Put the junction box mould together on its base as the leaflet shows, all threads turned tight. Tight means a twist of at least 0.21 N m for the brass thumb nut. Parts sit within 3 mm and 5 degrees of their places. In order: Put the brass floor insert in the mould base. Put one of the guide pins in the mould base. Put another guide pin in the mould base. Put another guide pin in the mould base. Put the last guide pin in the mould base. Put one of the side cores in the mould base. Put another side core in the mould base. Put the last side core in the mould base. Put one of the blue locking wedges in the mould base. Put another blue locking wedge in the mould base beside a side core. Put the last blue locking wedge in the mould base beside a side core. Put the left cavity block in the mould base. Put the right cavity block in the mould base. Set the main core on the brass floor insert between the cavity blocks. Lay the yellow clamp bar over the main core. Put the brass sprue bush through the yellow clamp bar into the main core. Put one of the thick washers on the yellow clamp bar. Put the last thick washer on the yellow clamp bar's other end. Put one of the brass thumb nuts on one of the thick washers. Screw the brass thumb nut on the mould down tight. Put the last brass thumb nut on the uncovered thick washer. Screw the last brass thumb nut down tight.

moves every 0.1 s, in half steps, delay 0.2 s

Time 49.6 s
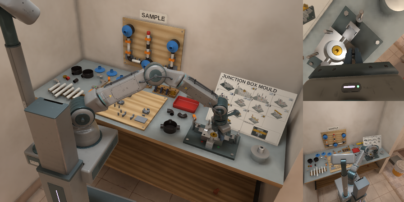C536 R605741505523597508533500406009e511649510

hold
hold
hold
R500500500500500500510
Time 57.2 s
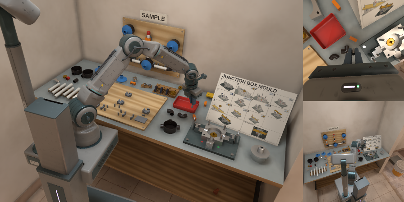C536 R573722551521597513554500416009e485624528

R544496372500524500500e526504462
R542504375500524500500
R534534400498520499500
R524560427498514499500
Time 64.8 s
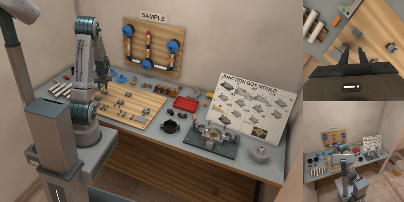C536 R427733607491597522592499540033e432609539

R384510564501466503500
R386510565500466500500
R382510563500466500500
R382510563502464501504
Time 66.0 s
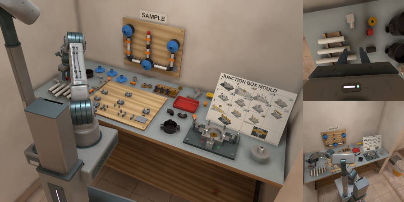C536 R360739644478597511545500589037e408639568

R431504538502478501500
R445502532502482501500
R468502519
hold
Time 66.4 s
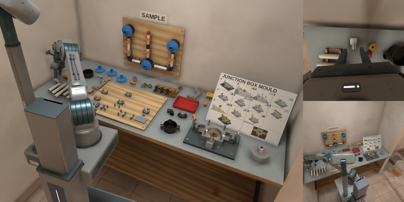C536 R344740653477597507529500596040e399657575

hold
hold
hold
hold
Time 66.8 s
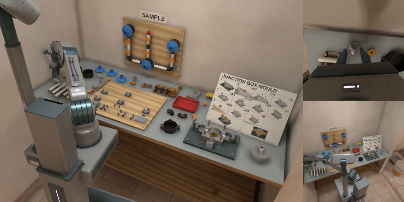C536 R341740655477597507527499596040e396663576

R500500500
R498510499500504500500
R496522500500510500500
R491538500500516500500
R489548499500520500500
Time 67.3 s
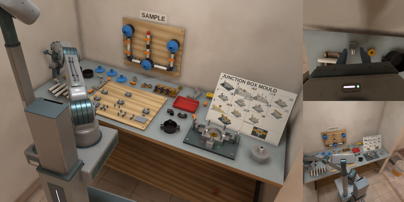C536 R341742655477597508530499595040e395664576

R488548501500514500500
R490540502
R495522502
R500508500
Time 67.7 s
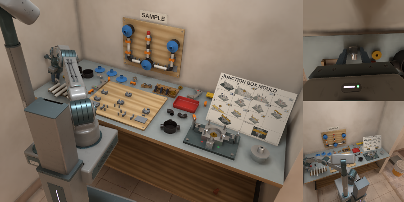C536 R339751655477597510538500592040e393669576

hold
R502500501500500500476
hold
R500500500
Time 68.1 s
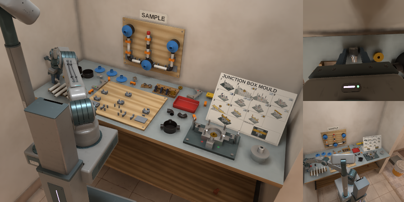C536 R339752655477597510538500592029e393670576

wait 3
R504480497
R508458497
R513426496500502500500
R523412490500504500500
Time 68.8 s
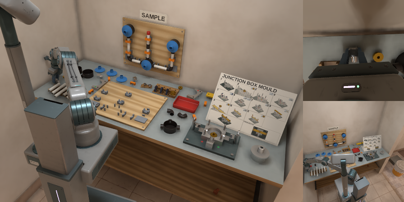C536 R339750655477597510538500592025e393667576

R545412478500516500500
R572426465500532500500e538378457
R598454449500548500500e540372444
R612478441500558500500e538384436
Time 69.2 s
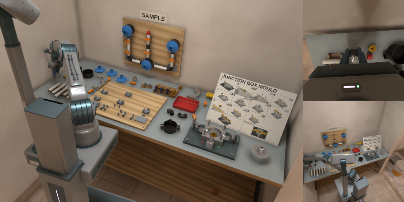C536 R345735652478597511545500589025e399648571

R620494434498562499500
R622496435498564499500
R623496433498564499500
R623496433500564500500
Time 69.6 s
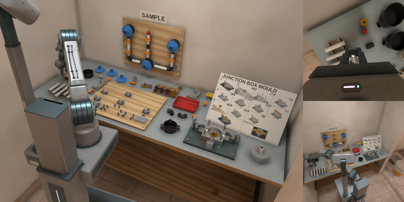C536 R364730642483597519573500569025e404631561

R623496433498564499500
R620494434498564499500
R620494434498564499500
R621496432499564497500
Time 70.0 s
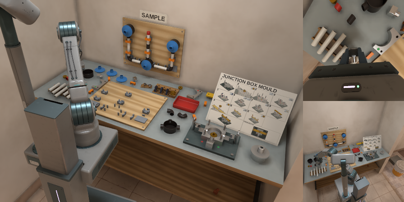C536 R392730626493597524597500525025e410615546

R621496432499564497500
R621496432501564498500
R621494432500562500500
R623494431500562500500
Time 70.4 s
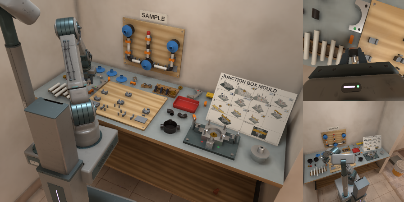C536 R412729614504597525599500486025e411610538

R621494432498564499500
R621496432498564499500
R619496431498564499500
R622496430501564498500e510496494
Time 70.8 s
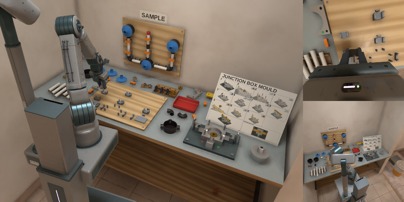C536 R437729600513597521583501445025e415606531

R620496429499564497500
R618496428499564497500
R620496429498564499500
R620496429500564500500
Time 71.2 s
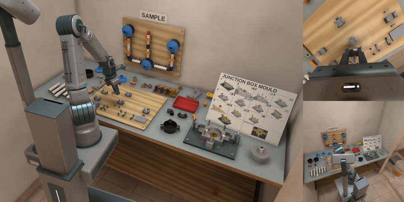C536 R463728583522597511546500411025e418605530

R620496429500562500500
R617494430501562498500
R615494429498564499500
R615496429498564499500
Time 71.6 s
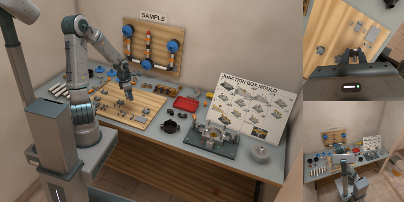C536 R487728569524597501504500400025e426606534

R616496427498564499500
R616496427501564498500
R615496429501564498500
R615496431501562498500
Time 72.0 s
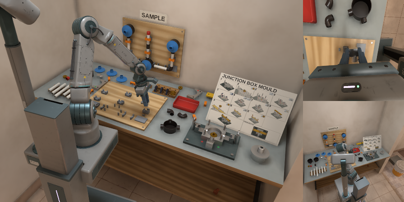C536 R510727554522597490460499408025e436611542

R615496431500562500500
R614496428500564500500
R613496430500564500500
R612496432499564497500e600570525
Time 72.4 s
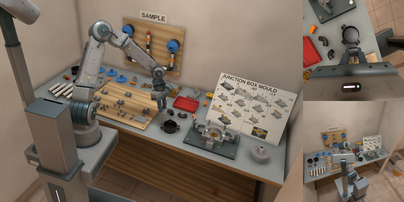C536 R530726541517597482428500430025e449618548

R612496432499562497500e605574514
R612498432501562498500
R612498432501562498500
R612498432500564500500
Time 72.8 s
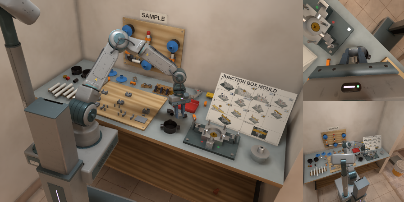C536 R552726527507597476405500469025e469631553

R613498434500564500500
R610502435501560498500
R596524444499552497500
R575544455499542497500
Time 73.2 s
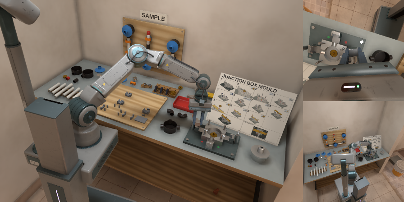C536 R577725511494597476402499519025e499652541

R546554476501526498500
R521544490
R504524500501502498500
R499508502
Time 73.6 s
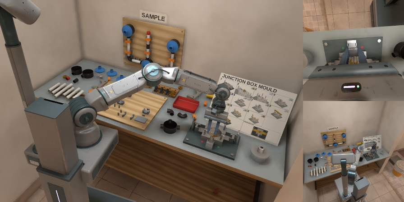C536 R590734502489597478410499543025e511665530

hold
hold
hold
hold
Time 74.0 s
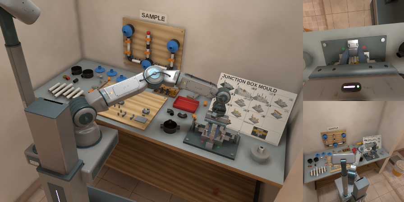C536 R591736503489597478410500543025e511666530

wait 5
R500500500
R502502501
R502506501
R502508501
R500506500
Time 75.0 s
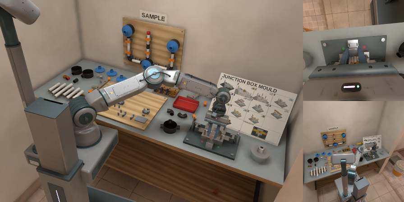C536 R591736503489597478410500543025e511666530

R500506500
R500508500
R500512500
R500512500
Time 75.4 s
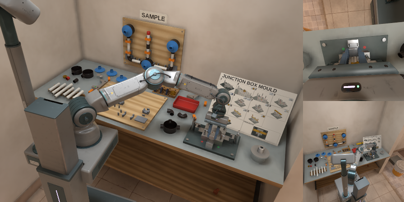C536 R591738503489597478410500543025e512667530

R498512499
R498512499
R499512502
R501510503
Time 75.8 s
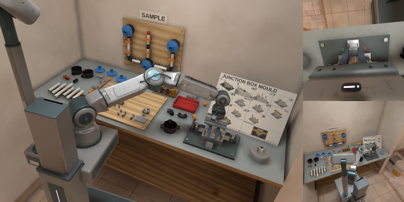C536 R591741503489597478410500543025e512668530

R501510503
R501510503
R501510503
R501508503
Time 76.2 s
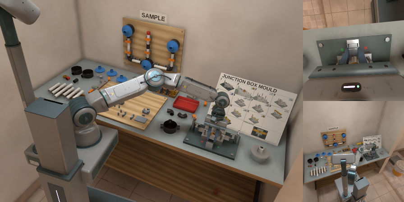C536 R591743503489597478410500543025e512670530

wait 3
R501504503
R501508503
R500500500
hold
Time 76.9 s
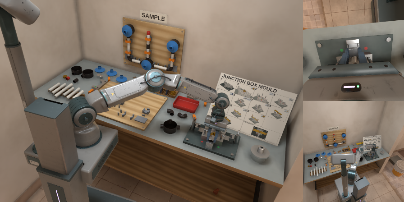C536 R591744503489597478410500543025e513670530

hold
R501500503
hold
hold
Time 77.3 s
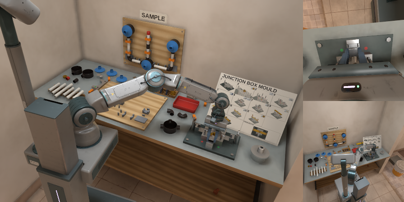C536 R591744503489597478410500543025e512670530

R501500503500500500510
R501500503500500500508
hold
R500486500
R500466500
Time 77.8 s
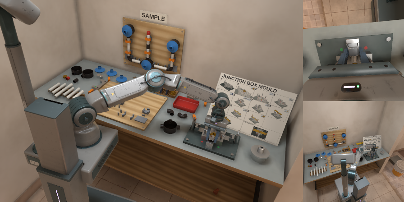C536 R591744504489597478410500543033e512670530

R500440500
R497418501
R487410511500496500500
R470410527501490498500
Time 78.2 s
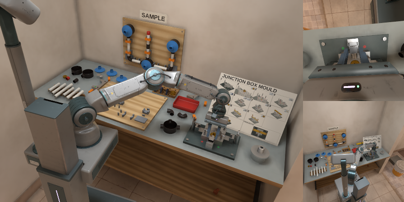C536 R591734504489597478410500543033e511665530

R444436552501484498500
R421468574502478496500
R408496587502472496500e399438587
R402504589502470496500
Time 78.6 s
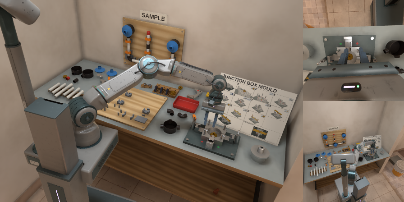C536 R582721513493597478406501534033e500651539

R403506587502472496500
R405506588504472497500
R404506590504472497500
R404506590504470497500
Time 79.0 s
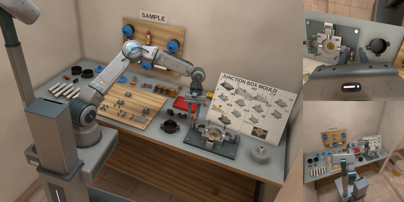C536 R562723531501598479401504514033e479640553

R402506589504472497500
R404506590504472497500
R404506590504472497500e407472515
R403506592504470497503e411476510
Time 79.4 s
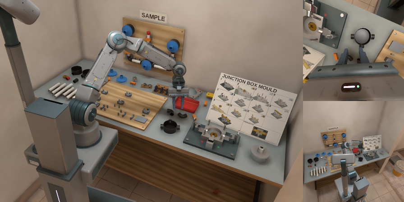C536 R546724547506598482400505497033e464633557

R403508592504472500500e416478506
R404508590504472500500e421480500
R404508590505472498500
R403506592505470498500
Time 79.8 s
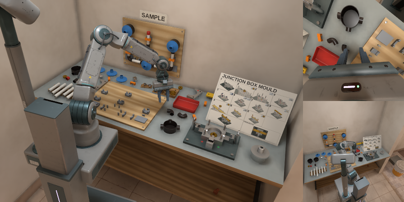C536 R524725568511599487404507475036e442627560

R401506591504470500500
R403506592504472500500
R403508592504472500500
R403508592505472498500
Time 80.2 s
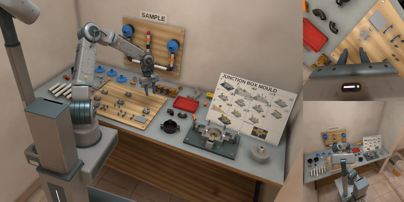C536 R507727584514599492410509458036e431625559

R401508591504470500500
R401508591506470501500
R401508591506472501500
R401508591506472501500
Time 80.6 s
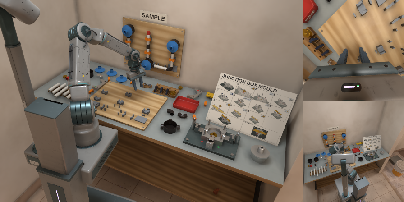C536 R485728606516599499422512439036e418625559

R401506591504472500500e457522509
R401506591506470501500e460526513
R401508591505470503500e466528514
R400508590505470503503
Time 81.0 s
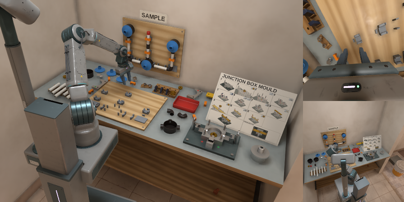C536 R466730624515599506435514425036e409629561

R401508591505472503500
R399508592505472503500
R399508592505472503500
R400508590505470503500
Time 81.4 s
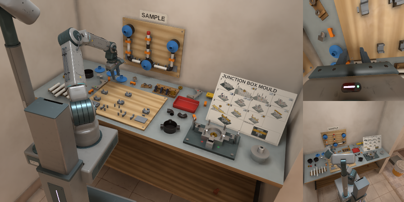C536 R449731640512599511449516415039e405634563

R400508590505470503500
R402508589505472503500
R407512585505474503500
R415518578504476505500
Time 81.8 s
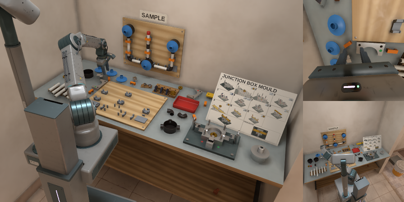C536 R426732661508598517469518407039e402647571

R437526560503480504500
R466532539502488501500
R488524519
R496510507
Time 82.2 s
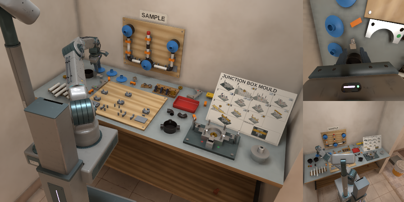C536 R413736673504598519481519404039e403658576

hold
hold
hold
hold
hold
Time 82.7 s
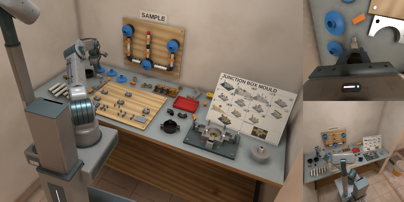C536 R413738675504598519482520404039e403662578

R503512499500496500500
R504528502500494500500
R505546503500492500500
R505552507500492500500
R503546506
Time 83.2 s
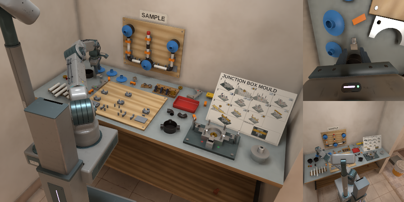C536 R413742675503598520485520403039e404663578

R502534505
R501518503
hold
hold
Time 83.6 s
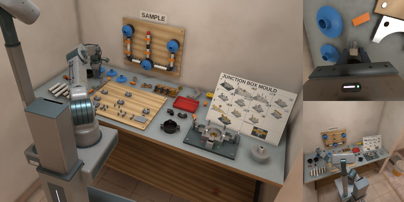C536 R414750676503598519488520403039e405669580

R500500500500500500477
hold
R500500500
hold
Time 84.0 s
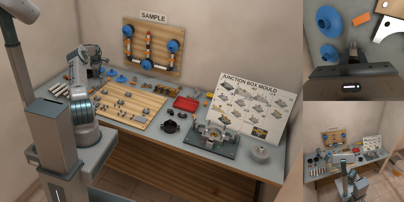C536 R414750676503598520488520403027e405670581

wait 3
R499482497
R500460496
R500428491
R506412483e490440479
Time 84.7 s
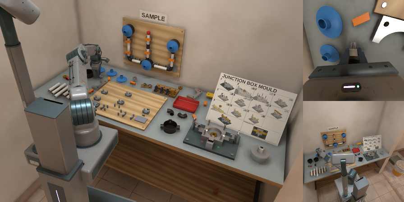C536 R413747676503598520488520403027e405667580

R523408469e491422470
R545418451497502501500
R575444433497504501500
R595466421497506501500
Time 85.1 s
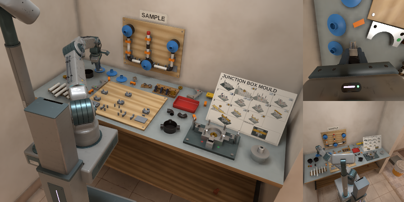C536 R416733672503598520488520403026e403657576

R603484414496506500500
R605486415496506500500
R605488415496506500500
R605486415496506500500
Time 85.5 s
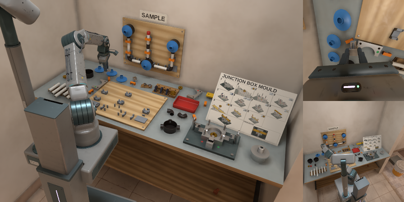C536 R437726653503598517484517403026e409636566

R603486414496506500500e536454469
R602486415496506500500
R602488415496506500500
R605486415496506500500
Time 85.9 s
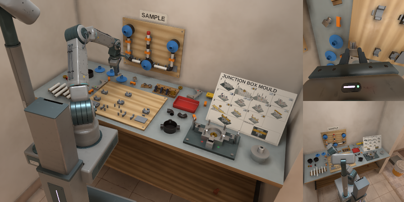C536 R457724636503599515480515403026e417626559

R605486415496506500500
R603486414497506501500
R602488415497506501500
R603488414496506500500
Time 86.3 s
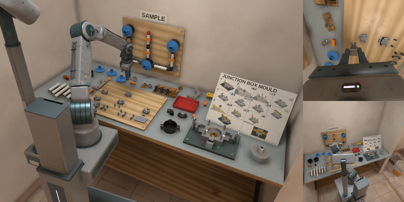C536 R477721618503599512476513404026e426619553

R602488415496506500500
R603488414495506502500e548492486
R603486414
R603488414497504501500
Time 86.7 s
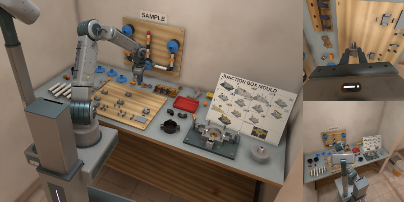C536 R495720603503599510472511405026e434616550

R602488415496506500500
R603490414496506500500
R602492415496506500500
R603492414497506501500
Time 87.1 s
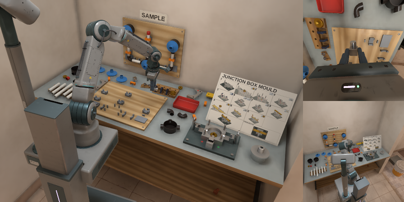C536 R518717583503600507468508405026e448616546

R602492415497506501500
R602496415497506501500
R602498415496506500500e570530496
R603498414496506500500e573534495
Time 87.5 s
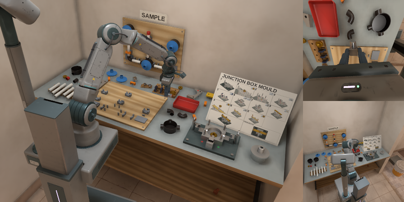C536 R536716568502600505465506406026e458617544

R603500414496506500500
R603500414497506501500
R603502414497506501500
R602504415497506501500
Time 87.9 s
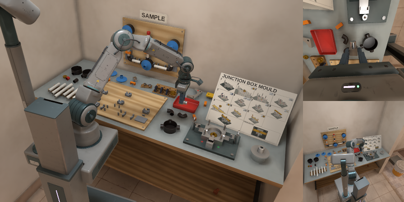C536 R559716548501600502461503408026e477626541

R596516419497504501500
R587532428497504501500
R561560448
R535578471498502499500
